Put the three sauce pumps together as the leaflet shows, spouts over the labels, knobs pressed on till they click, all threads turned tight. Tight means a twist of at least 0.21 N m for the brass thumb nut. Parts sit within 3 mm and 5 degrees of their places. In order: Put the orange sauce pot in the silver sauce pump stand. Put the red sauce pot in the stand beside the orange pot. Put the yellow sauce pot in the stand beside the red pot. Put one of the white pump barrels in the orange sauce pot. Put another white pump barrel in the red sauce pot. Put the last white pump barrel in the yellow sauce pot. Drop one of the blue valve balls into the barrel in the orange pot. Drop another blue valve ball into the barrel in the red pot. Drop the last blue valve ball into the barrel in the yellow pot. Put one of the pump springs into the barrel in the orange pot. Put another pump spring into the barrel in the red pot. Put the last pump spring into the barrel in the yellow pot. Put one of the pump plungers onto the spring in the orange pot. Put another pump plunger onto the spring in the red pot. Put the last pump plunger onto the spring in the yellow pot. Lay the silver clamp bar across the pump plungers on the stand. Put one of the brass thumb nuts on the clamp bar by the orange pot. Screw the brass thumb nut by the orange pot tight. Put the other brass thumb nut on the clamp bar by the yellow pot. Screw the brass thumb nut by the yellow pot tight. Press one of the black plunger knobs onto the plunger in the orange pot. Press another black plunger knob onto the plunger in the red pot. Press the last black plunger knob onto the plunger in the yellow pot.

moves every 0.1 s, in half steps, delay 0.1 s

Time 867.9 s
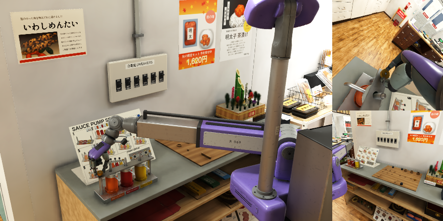C521 R426695573501600500415501447005t515529621i515566623m507533581r492530573l484531564e471645587

R504498500502604500500m500499496r500499496l500499496
R504498500502606500500m500499496r500499496
R504498500502608502500t502522491m500499496r500499496l500500498
R504498500502608500500m500499496r500499496l501501498
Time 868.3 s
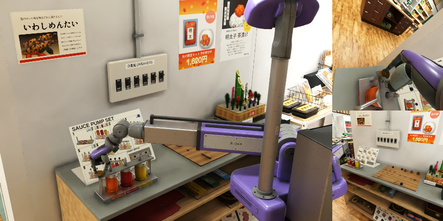C521 R426695573501600499400502505005t515529621i515566623m507532577r492529569l483530560e479645572

R504498500502608500500
R502498500504608500500m500500497r500500497l500501499
R502498502504608498500
R502498502502610498500
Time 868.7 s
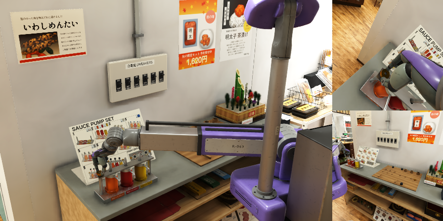C521 R427695573500600499435501576004t515529621i515566623m507532573r492528566l483531557e475645556

R504498502502608498500m500501498r500501498
R504498500502602498500
R504498500502568496500
hold
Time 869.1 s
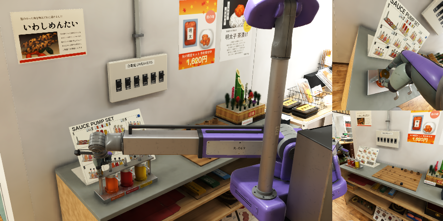C521 R427695573499600499499501600005t515529621i515566622m507533571r492529565l483531557e459645547

hold
R504496502500502498500
hold
hold
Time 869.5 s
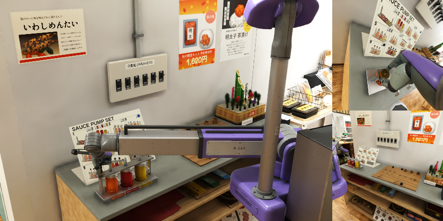C521 R427695573500600500505500600005t515529621i515566622m507533571r492529565l483531557e455645546

R502498502500494500500t501512497i502489498
R502498502500486500500t501500500i500499500r500500501
R504498502500470500500t500499500i500501500r500500501
R502498502500452500500r500500499
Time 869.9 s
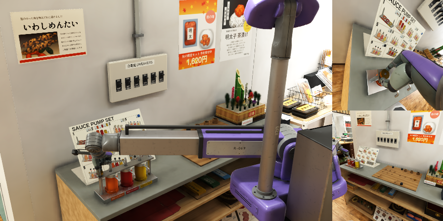C521 R427695573500600500499500600007t516527622i515567623m507533571r492529565l483531557e456645546

R502498502500426500500t499500500i500501500r500500499
R502498502498404500500t499500500i500501500
R502498502498392500500t499499499i500502500
R502498502498388502500i500502500
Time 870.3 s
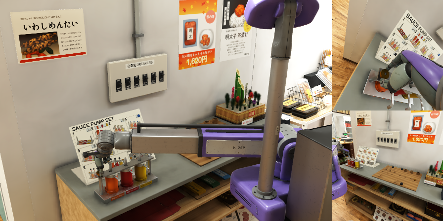C521 R427695573501600500450501586010t516525622i515568623m507533571r493529565l483531557e467645550

R500498500500388502500
R502496500500390504500t500498500m500500505r500500503l500499504
R500496502498390502500i500501500m500501505r499501507l500500504
R502496502496388502500i500501500m500502511r499501505l499501509
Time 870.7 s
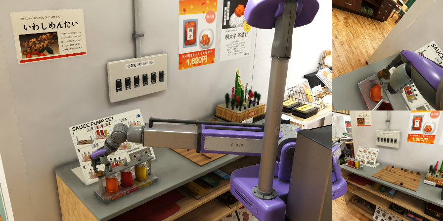C521 R427695573502600501404501529012t515524621i515570623m507533573r493529567l483531559e478645564

R500498502496388502500t500499501r499500503
R500498500496388502500i500501500m499502505r500501503
R500496500496390502500m499501503r500501503
R500496500496396502500m500501503r500501503l500501502
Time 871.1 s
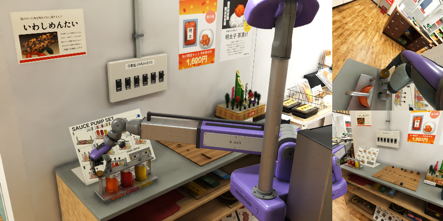C521 R427695573501600501406502465015t515523622i515571623m507535582r492530572l482532565e476645581

R500496502498428502500m500501505r500501503l500501502
Rm500501503r500501503l500501502
R502496498498492500500m500501502l501500504
hold
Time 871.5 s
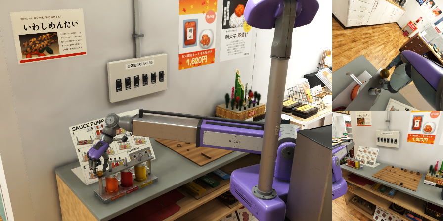C521 R426695574500600501434500425016t515523622i515572623m506536586r492531577l482533568e467645590

R502498500l500500501
Rt500504500m500500501l500500501
R502498498500502500500t500506500i500498500
R502498496500504500500
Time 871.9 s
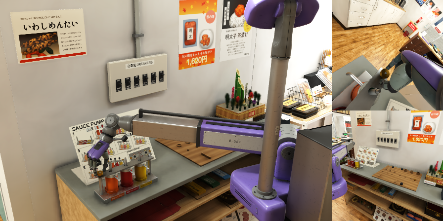C521 R426695573500600500435500424015t515523622i515572623m507536586r492532578l482532570e466645591

Rt500505500
R502498500500504500500t500502500i500498500
R502498500500504500500t500500499
R502498500500508500500i500498500
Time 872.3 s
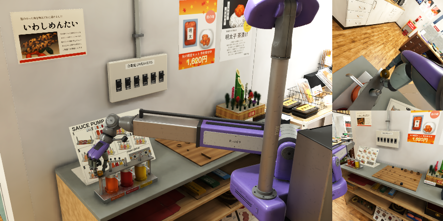C521 R426695573500600500433500426009t515528622i515569623m507536587r492532578l482532571e467645590

R502498500500512500500i500497500
R502498500500522500500i500499500
R502498500500536500500t501508498i501493499m500500498r500499499l501500499
R502498500500558500500t502517495i502484497m500498496r500499496l501499496
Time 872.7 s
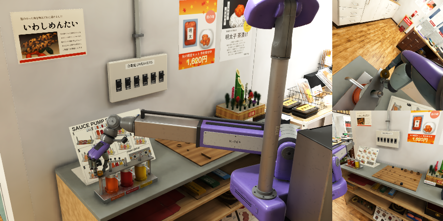C521 R426695573501600500427500432010t515527622i515569623m507536587r492532578l482532571e469645589

R502498500502584500500t503524491i503477493m500498496l502499496
R504498498502600500500m500498496r500499496l502499496
R504498498502608502500t503524491i503477493m500498496r500499496l502500496
R504498500502610502500m500498496r500499496l501499496
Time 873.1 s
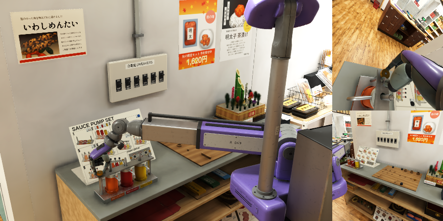C521 R426695573502600499401502485005t515530621i515567622m507534582r492530574l483531566e477645579

R502498500502610502500m500499496r500499496l501499496
R502498500502608500500m500499496r500499496l501499496
R502498500502608500500t503523491m500499496r500499496
R502498500504608498500m500499496r500499496l500500498
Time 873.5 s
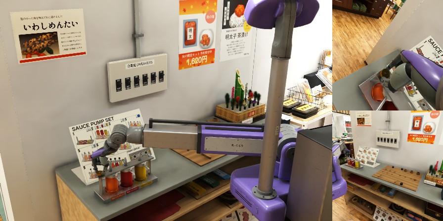C521 R427695573501600498416501555005t515530621i515567622m507533578r492529570l484530561e478645562

R502498500504610498500m500499496r500499496l500501498
R502498500502610498500
R504498502502610498500m500500496r499500497l500501499
R504496502502586498500
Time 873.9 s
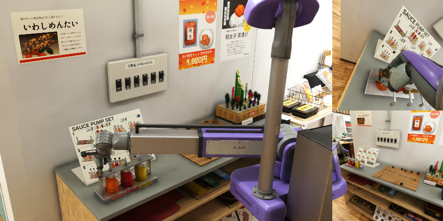C521 R427695573500600499475501597004t515530621i515567622m507532574r492528566l483531558e465645549

R502496502502548498500
Rm500500498r500501497l501500500
R504498502500504498500
hold
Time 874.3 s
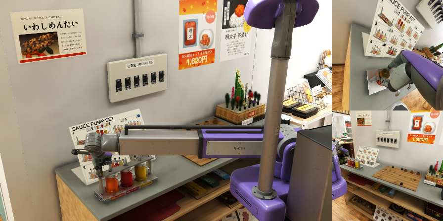C521 R427695573500600500505500600004t515530622i515566622m507532571r492529565l483531557e455645546

hold
R504496502500494498500t502518494i503483496r500500499
R504496502500488498500t501506498i501494499
R502498502500470500500t500499500i500501500r499500500l500500501
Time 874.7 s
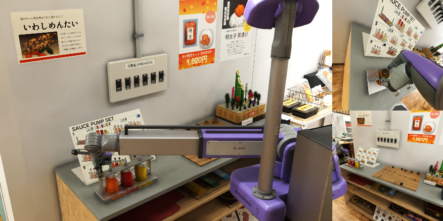C521 R427695573500600500503500600005t516529622i515567623m507532570r492529564l483531557e455645546

R502498504500452500500r499500500l499500500
R502498502500424500500t499500500i500501500r500500499l500500501
R502498502500404500500t499500500i500501500r500500499l501500500
R502498502500392502500t499499499i500502500l501500500
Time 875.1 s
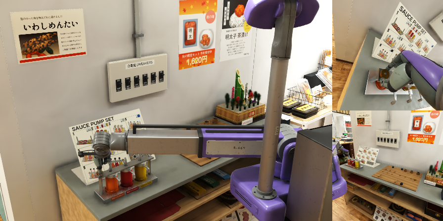C521 R427695573501600500466501594008t516527622i515568623m507532570r492529565l482531557e463645548

R502498502498388502500i500502500
R502498502498390502500
R502496502500390502500t500498500m500500503r500500503l500500502
R502496502500388502500t500497500m500502510r500501506l500500508
